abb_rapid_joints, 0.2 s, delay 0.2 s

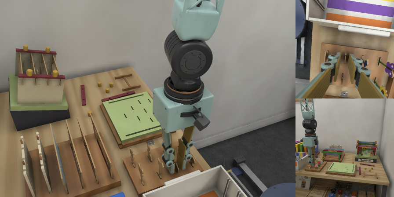R joints 15 52 122 1 6 75, 643 -158 47, 0 0 -100, 100 0 0, 22. Torso joints 237. Base. Camera 921 273 639, -32 -74 -59, -92 40 1
MoveAbsJ [14.5,52.1,122.0,0.8,5.8,74.8], vmax, fine, tool0;
g_MoveTo 21.7;
Set_torso [237.0];
Set_base [0.0,0.0,0.0];

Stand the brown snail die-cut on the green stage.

MoveAbsJ [14.5,52.1,122.0,0.8,5.9,74.9], vmax, fine, tool0;
g_MoveTo 0.0;
Set_base [0.0,0.1,0.0];
